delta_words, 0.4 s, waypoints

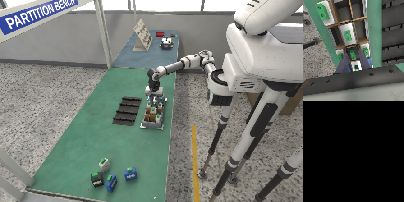R 2 756 879, 0 100 0, -99 0 15, 31. Base. Camera 852, -2 64 76, 100 2 0

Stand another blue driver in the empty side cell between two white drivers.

R left 7 up 41 near 28 cw 3
